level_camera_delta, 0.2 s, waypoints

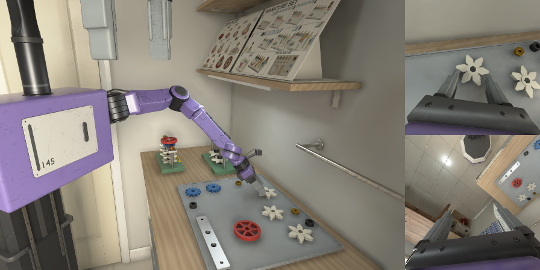R -80 -10 306, 0 100 0, 39 0 92, 94. L 259 531 924, 64 76 -4, -7 0 -100, 59. Base. Camera 572, 0 30 95, 100 -1 0

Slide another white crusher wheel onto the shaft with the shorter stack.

R500500500 L499513500 B500500500
